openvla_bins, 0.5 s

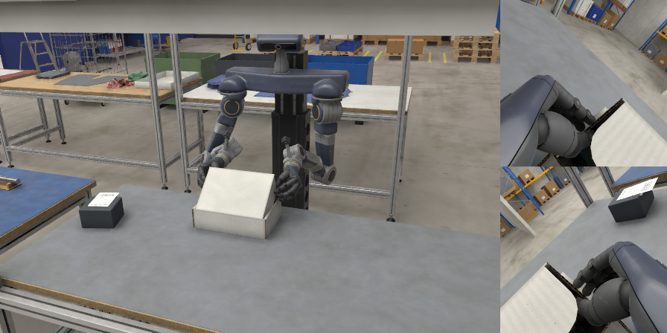R -147 60 1673, 18 67 -72, -98 9 -16, 9, tips 15 33 125, 22 58 127, 4 55 125, -12 61 122, -28 53 109. L 92 89 1586, -71 57 -41, -64 -27 72, 3, tips 14 -34 125, 22 -52 126, 4 -52 124, -12 -60 121, -28 -49 110. Base. Camera 793, -3 -93 -37

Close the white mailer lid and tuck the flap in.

116 110 139 132 118 130 159 128 110 128 127 149 127 128 150 128 128 145 128 129 152 128 128 128 128 128 128 128 0 128 128 128 128 128 128 128 128 128 128 128 128 128 128 128 128 128 128
